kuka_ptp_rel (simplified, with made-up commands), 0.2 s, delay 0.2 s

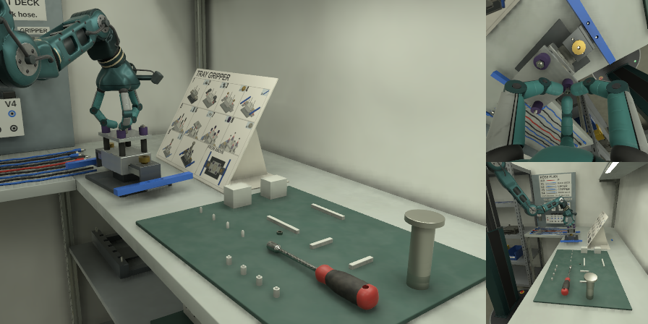R joints -42 25 84 -10 -71 -165, 464 327 149, 0 0 -100, -89 -46 0, 15, tips 0 -16 137, 13 8 136, -13 8 136. Torso joints 844. Base. Camera 112 -756 361, 52 81 -26, 84 -54 0

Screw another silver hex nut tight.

GRIP(5.5)
SET_thumb({thumb_x 0.0, thumb_y 4.9, thumb_z -1.1})
SET_index({index_x -3.3, index_y -1.8, index_z 0.0})
SET_middle({middle_x 3.3, middle_y -2.0, middle_z 0.5})
